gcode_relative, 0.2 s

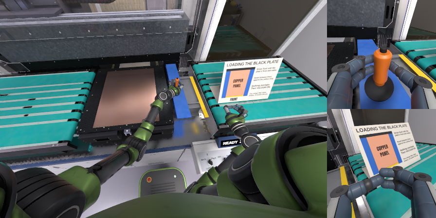R 431 -467 325, 84 -52 -14, -53 -85 0, 0, tips 0 -4 128, 12 5 130, -12 5 130. L 751 -186 249, 93 -33 -18, -34 -94 0, 22, tips 0 20 145, 12 -19 146, -12 -19 146. Base. Camera 105 -9 842, 56 -6 -83, -11 -99 0

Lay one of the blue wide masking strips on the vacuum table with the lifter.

T2 G91 G1 X-8.0 Y44.0 Z0.3 A0.0 B0.0 C0.0 S7.3
